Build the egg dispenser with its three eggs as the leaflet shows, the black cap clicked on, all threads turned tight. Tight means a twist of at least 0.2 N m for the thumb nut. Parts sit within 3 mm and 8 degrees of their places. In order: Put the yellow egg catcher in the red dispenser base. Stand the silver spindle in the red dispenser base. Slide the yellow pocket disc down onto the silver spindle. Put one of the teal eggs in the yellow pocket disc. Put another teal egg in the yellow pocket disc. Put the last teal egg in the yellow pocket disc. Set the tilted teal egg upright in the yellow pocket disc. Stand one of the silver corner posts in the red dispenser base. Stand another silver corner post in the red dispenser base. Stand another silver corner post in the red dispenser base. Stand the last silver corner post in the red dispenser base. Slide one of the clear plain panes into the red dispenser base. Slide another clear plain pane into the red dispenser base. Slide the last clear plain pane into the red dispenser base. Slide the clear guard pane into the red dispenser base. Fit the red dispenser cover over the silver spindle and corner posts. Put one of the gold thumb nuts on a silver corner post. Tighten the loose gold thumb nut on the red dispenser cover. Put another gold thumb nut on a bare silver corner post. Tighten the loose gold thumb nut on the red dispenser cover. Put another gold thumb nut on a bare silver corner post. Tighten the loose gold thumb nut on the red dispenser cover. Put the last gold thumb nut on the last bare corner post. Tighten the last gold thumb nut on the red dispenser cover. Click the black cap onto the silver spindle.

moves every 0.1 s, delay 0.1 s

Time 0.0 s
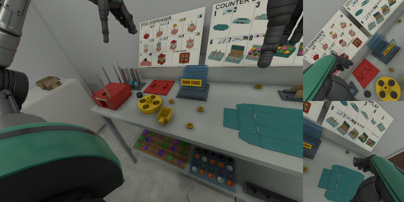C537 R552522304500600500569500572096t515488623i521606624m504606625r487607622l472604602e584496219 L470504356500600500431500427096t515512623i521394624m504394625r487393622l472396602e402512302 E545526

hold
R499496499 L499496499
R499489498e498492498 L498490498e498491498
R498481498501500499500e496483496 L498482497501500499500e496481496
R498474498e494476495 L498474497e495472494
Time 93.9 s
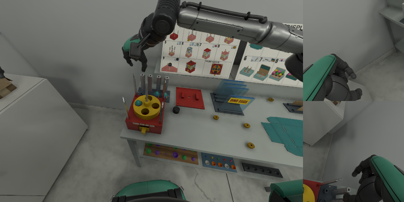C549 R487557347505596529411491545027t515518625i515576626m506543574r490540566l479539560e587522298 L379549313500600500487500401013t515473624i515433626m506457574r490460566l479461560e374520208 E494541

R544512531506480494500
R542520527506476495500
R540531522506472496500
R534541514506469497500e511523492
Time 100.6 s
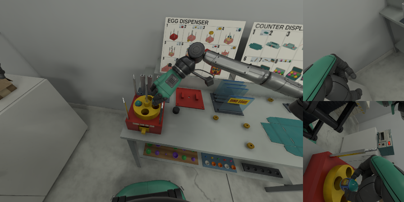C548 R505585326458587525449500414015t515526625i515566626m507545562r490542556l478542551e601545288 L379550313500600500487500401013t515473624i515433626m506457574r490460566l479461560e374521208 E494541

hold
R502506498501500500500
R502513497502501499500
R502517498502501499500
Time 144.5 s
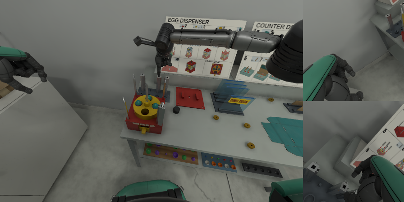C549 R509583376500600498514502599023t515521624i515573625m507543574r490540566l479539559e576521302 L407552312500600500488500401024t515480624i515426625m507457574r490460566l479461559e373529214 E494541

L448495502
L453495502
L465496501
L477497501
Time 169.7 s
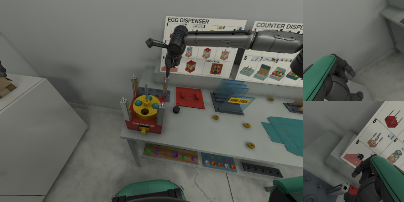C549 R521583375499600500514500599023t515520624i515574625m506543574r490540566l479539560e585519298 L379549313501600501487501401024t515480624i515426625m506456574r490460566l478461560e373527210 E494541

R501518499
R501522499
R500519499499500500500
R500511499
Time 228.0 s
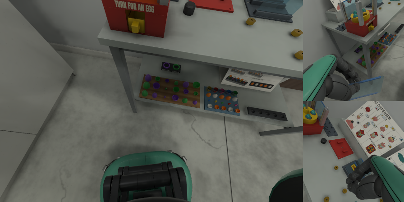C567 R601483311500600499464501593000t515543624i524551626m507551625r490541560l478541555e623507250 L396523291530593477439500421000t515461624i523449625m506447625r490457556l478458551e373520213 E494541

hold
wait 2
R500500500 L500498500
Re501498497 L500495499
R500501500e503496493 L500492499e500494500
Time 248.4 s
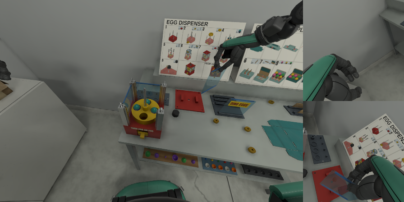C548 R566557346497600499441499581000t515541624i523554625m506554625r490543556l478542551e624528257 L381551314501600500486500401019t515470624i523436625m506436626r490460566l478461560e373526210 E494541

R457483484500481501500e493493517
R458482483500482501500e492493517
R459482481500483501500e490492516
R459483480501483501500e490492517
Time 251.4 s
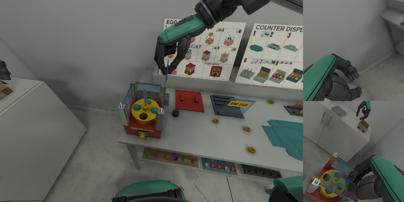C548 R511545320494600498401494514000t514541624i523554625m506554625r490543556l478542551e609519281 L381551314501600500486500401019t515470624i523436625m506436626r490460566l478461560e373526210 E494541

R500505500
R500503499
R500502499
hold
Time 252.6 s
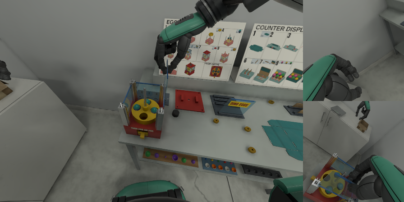C548 R511544320494600498401494514000t514541624i523554625m507554625r490543556l478542551e609519281 L381551314501600500486500401019t515470624i523436625m506436626r490460566l478461560e373526210 E494541

R498500500503504499500
R496500500505506499500
R497500500504505500500
R499500500502502500500
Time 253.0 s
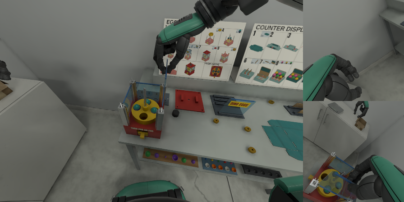C548 R510544320495600501402495518000t514541624i523554625m508554625r490543556l478542551e609519280 L381551314501600500486500401019t515470624i523436625m506436626r490460566l478461560e373526210 E494541

hold
hold
hold
R501501499499499500500t503519492
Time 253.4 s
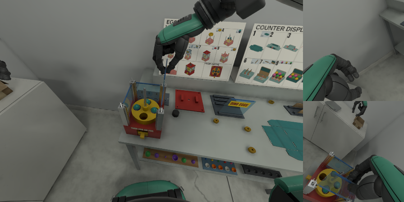C548 R510544320495600503402494520000t514541624i523554625m508554625r490543556l478542551e609519280 L381551314501600500486500401019t515470624i523436625m506436626r490460566l478461560e373526210 E494541

R502502499498498500500
hold
hold
hold
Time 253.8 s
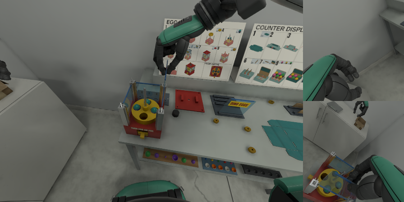C548 R511544320495600501402495518000t515541624i523554625m508554625r490543556l478542551e609519280 L381551314501600500486500401019t515470624i523436625m506436626r490460566l478461560e373526210 E494541

R500502500
R500504501500499500500
R500506501
R500505500
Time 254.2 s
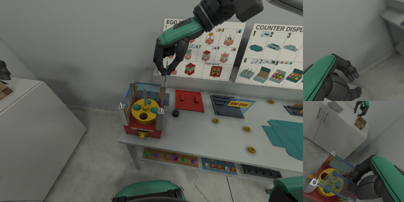C548 R511546321495600501402495518000t515541624i523554625m508554625r490543556l478542551e609519280 L381551314501600500486500401019t515470624i523436625m506436626r490460566l478461560e373526210 E494541

hold
hold
R500500500
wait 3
R500508499
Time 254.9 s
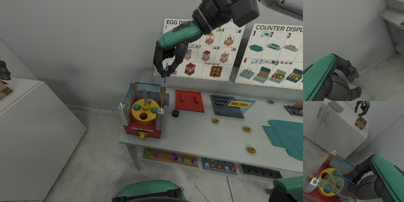C548 R511547321495600501402495518000t515541624i523554625m508554625r490543556l478542551e610520280 L381551314501600500486500401019t515470624i523436625m506436626r490460566l478461560e373526210 E494541

R500518499
R500527499e504507497
R500532500e505507496
R500534500
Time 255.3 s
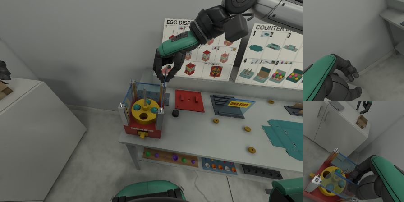C548 R511554320495600501402495518000t515541624i523554625m508554625r490543556l478542551e611522280 L381551314501600500486500401019t515470624i523436625m506436626r490460566l478461560e373526210 E494541

R501533500
R501531499
R500528499
R500522499
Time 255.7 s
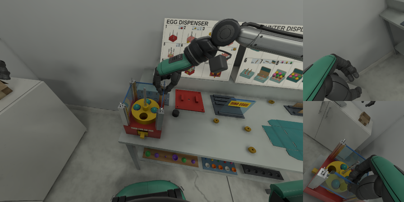C548 R511568320495600501402495517000t515541624i523554625m508554625r490543556l478542551e612526279 L381550314501600500486500401019t515470624i523436625m506436626r490460566l478461560e373526210 E494541

R500515499t503515495i499493498m498491496
R500507500t501505498i500498499m499497498
Rt500499500i500501500m500501500
Rt500499500
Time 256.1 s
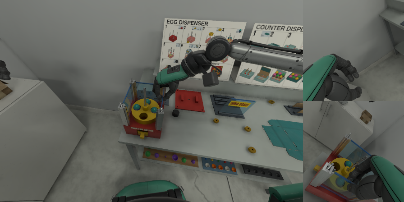C548 R511575320495600501402495517000t515541624i524554626m507554625r490543556l478542551e612528279 L381550314501600500486500401019t515470624i523436625m506436626r490460566l478461560e373526210 E494541

Rt500499500i499502500m501502500
Rt500498500i499502500m501502500
Rt500494500i500505500m500506500r500499501l500499501
R500500499t500491500i500508500m499507500r500499502
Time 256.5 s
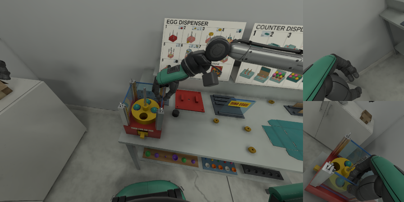C548 R511575320495600501402495517004t515538625i523557626m508557625r490543556l478542551e612528279 L381550314501600500486500401019t515470624i523436625m506436626r490460566l478461560e373526210 E494541

Ri501506500r500498506l501498505
Rr500499504l501499504
Rr500498506
Rr500499505l500499504
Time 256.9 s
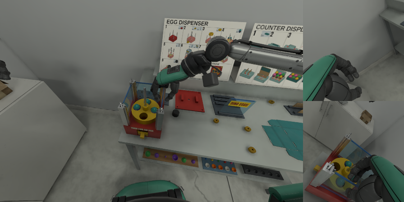C548 R511575320495600501402495517018t515530625i524563626m507564625r490541561l479540555e612529279 L381550314501600500486500401019t515470624i523436625m506436626r490460566l478461560e373526210 E494541

Rl500499504
hold
Rr500500501
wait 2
R500490500
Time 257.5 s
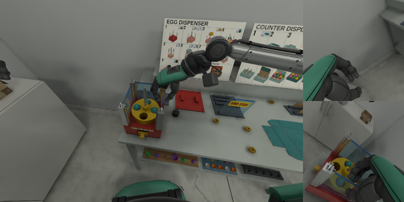C548 R511575320495600501402495517019t515530625i524563626m507564625r490540566l478539559e612529279 L381550314501600500486500401019t515470624i523436625m506436626r490460566l478461560e373526210 E494541

R502480501499501500500t500501500i500499500m499499500
R511473502499505500500
R523474503499511500500e512490482
R538487505499517499500
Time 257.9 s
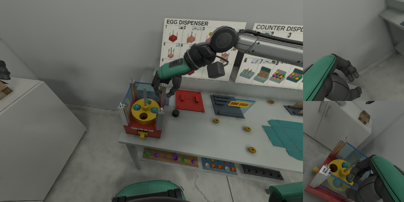C548 R513568320495600501402495520018t515530625i524563626m506563625r490540566l478539559e613527277 L381550314501600500486500401019t515470624i523436625m506436626r490460566l478461560e373526210 E494541

R549503507499522499500
R554512508498524499500
R554512508498524499500
R553512508498524499500
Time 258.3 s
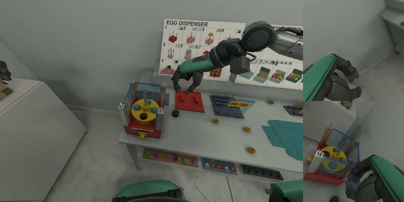C548 R531567324496600500412496548017t515531624i524562626m506563625r490540566l478539559e622528263 L381551314501600500486500401019t515470624i523436625m506436626r490460566l478461560e373526210 E494541

R553512508498524498500
R553512508498525498500
R554511509499525498500
R554511509499524498500e504506473
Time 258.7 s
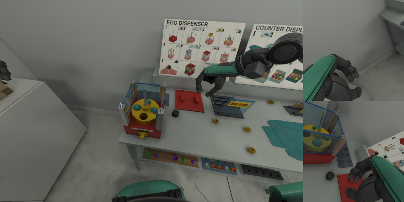C548 R551572327497600499432499573017t515531624i524562626m506563625r490540566l478539559e627531247 L381551314501600500486500401019t515470624i523436625m506436626r490460566l478461560e373526210 E494541

R554511509498524499500e503506477
R553512508498524499500e502504481
R553511509499525498500e502502484
R553511508499525498500e500502488
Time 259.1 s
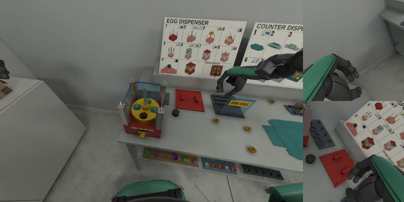C549 R577577331498600497466502594017t515531624i524562626m506563625r490540566l478539559e629532236 L381550314501600500486501401019t515470624i523436625m506436626r490460566l478461560e373526210 E494541

R553512508498524498500e501502492
R550512508498522499500
R543510508499519499500
R529511505499513499500
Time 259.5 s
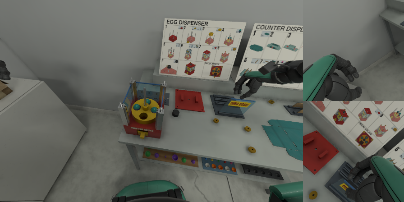C548 R600582335498600495501505600017t515531624i524562626m506563625r490540566l478539559e629533232 L381550314501600500486501401019t515470624i523436625m506436626r490460566l478461560e373526210 E494541

R514511502500507499500
R504507501500503499500
R501503500
hold
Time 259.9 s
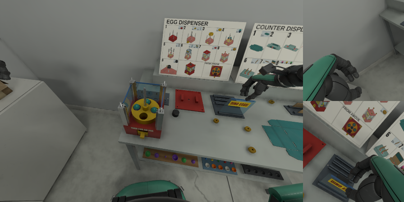C548 R608586336498600495514505599017t515531624i524562626m506563625r490540566l478539559e629533232 L381550314501600500486500401019t515470624i523436625m506436626r490460566l478461560e373526210 E494541

hold
R500507500
R500514500500499500500
R500516500
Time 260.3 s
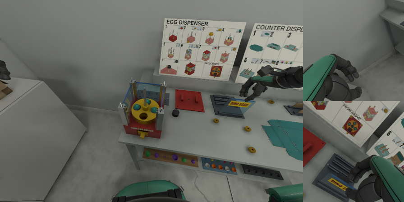C548 R608588336499600494514506599017t515531624i524562626m506563625r490540566l478539559e629533232 L381550314501600500486500401019t515470624i523436625m506436626r490460566l478461560e373526210 E494541

R500514500
hold
R500502500500500500500
hold
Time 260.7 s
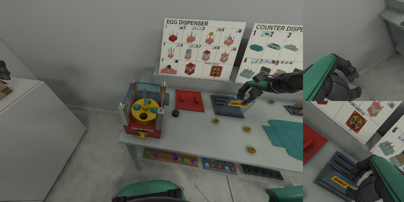C548 R608593336499600494513506599017t515531624i524562626m506563625r490540566l478539559e629533233 L381550314501600500486500401019t515470624i523436625m506436626r490460566l478461560e373526210 E494541

Rt500505500i500494500m500495500
hold
Rt500505500i500494500m500495500
Rt500505500i500493500m500495500
Rt500505500i500494500m500495500
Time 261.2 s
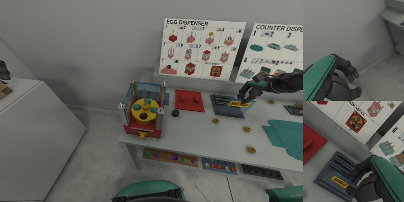C548 R608593336499600494513506599006t515536625i524556626m506557626r490540566l478539559e629533233 L381550314501600500486500401019t515470624i523436625m506436626r490460566l478461560e373526210 E494541

Rt500505500i500495499m500494500
Rt500504499i499496499m500498499
Rt501511495i498493497m500496497r500500498l501500499
Rt502519492i497490496m500494495r500500497l501501497
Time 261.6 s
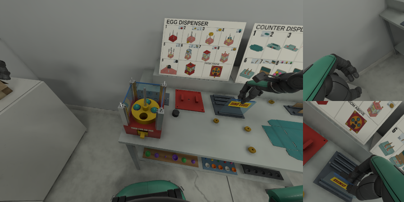C548 R608593336499600494513506599000t515538625i524553626m506553626r490540566l478539559e629533233 L381550314501600500486500401019t515470624i523436625m506436626r490460566l478461560e373526210 E494541

Rt502520491i497489495m500492495
Rm499493496r500500497l501500497
R500496500r500500497l500500498
R500490500t502519493l500500498
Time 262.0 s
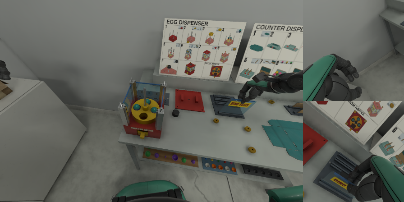C548 R608593336499600494513506599000t515540624i524552626m506553624r490540562l479539556e629533233 L381550314501600500486500401019t515470624i523436625m506436626r490460566l478461560e373526210 E494541

R500484500i497489496m500493497r500500497l500500498
R500482500
R500482500r500501497l500501498
R500485499
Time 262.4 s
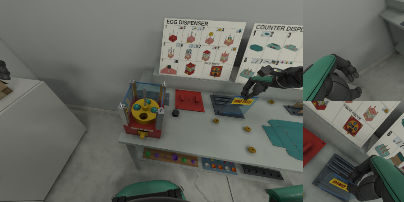C548 R608587336499600495513506599000t515540624i525552626m507553625r490540559l479540553e629533232 L381550314501600500486500401019t515470624i523436625m506436626r490460566l478461560e373526210 E494541

R500489499
R500495500t503519492m499491495r499501499l500501499
hold
hold
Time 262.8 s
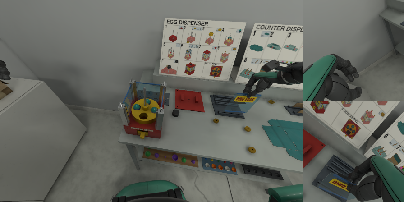C548 R608583336499600494513506599000t515540624i525551626m507553625r490541557l478541552e629532232 L381550314501600500486500401019t515470624i523436625m506436626r490460566l478461560e373526210 E494541

Rr500501499l500501499
R500494500
R500485500
R493476498
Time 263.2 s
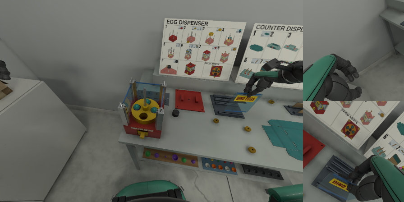C548 R608582336499600494513506599000t515540624i525552626m507553625r490542556l478542551e629532232 L381550314501600500486500401019t515470624i523436625m506436626r490460566l478461560e373526210 E494541

R481471495
R469472492
R461476490501501500500e501501507
R457479489e500502510
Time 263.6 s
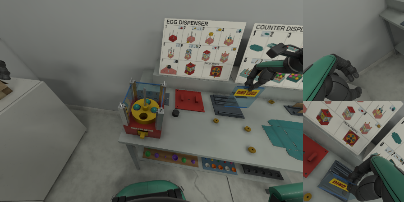C548 R599570334499600495514505599000t515540624i525552626m507553625r490542556l478542551e629532233 L381550314501600500486500401019t515470624i523436625m506436626r490460566l478461560e373526210 E494541

R456480489501501500500
R455480489
R456479489501501500500
R456480489501501500500
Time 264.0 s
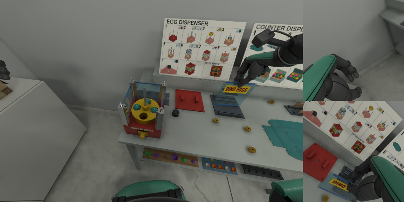C548 R580561329499600497515503599000t515540624i525552626m507553625r490542556l478542551e628531238 L381550314501600500486500401019t515470624i523436625m506436626r490460566l478461560e373526210 E494541

R456480489501501499500
R455480489500501499500
R456480489500501500500
R456480489501501500500t504519492i496489495r500501500e485484538
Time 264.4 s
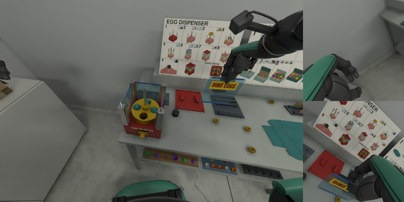C548 R563554325500600499517501599000t515540624i525552626m507553625r490542556l478542551e626528251 L381550314501600500486500401019t515470624i523436625m506436626r490460566l478461560e373526210 E494541

R456480489501501500500e482479538
R456480488501501500500e478479540
R456480489e473478540
R455480490501501500500
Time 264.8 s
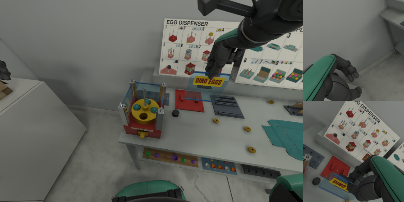C548 R542545319500600501519499598000t515540624i523552626m507553625r490543556l478542551e619520268 L381551314501600500486500401019t515470624i523436625m506436626r490460566l478461560e373526210 E494541

R455480489
R456480489501501500500e463467527
R456480489501501500500e463456515
R456479488501501500500e462450505
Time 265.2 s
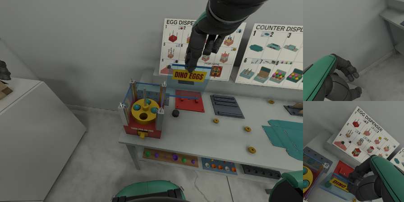C548 R523537314500600503520498598000t515540624i523552626m507553625r490543556l478542551e604509282 L381551314501600500486500401019t515470624i523436625m506436626r490460566l478461560e373526210 E494541

R456479488501501500500e460451499
R456479489501501500500e458455495
R456480489501501500500e457462494
R460485490501501500500e460474498
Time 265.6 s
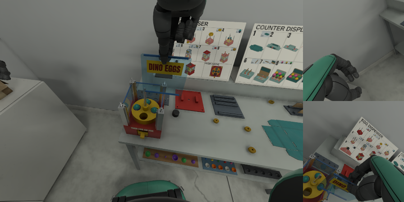C548 R504528309501600504522496597000t515540624i523552626m507553625r490543556l478542551e587488283 L381550314501600500486500401019t515470624i523436625m506436626r490460566l478461560e373526210 E494541

R467493492e467486501
R476503494501500501500
R486512496501500501500
R493517498
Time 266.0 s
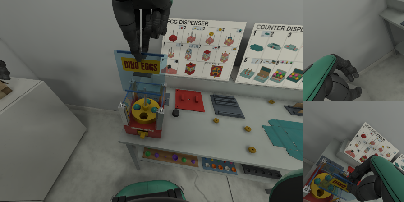C548 R492526306501600505523495597000t515540624i523552626m507553625r490543556l478542551e572480282 L381550314501600500486500401019t515470624i523436625m506436626r490460566l478461560e373526210 E494541

R497519499
R500520500
R501520500
R500519500
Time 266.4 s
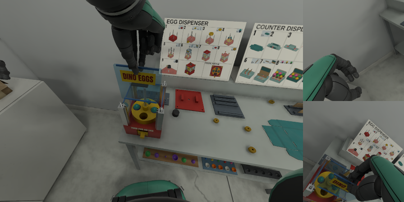C548 R490535306501600505523495597000t515540624i523552626m507553625r490543556l478542551e570482284 L381550314501600500486501401019t515470624i523436625m506436626r490460566l478461560e373526210 E494541

R500517500
R500513500
hold
hold
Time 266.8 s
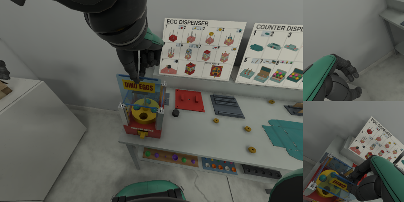C548 R490541306501600505523495597000t515540624i523552626m507553625r490543556l478542551e569484286 L381550314501600500486500401019t515470624i523436625m506436626r490460566l478461560e373526210 E494541

hold
R501502500500499500500
R501504501500498500500
R500505502500498500500i498490496
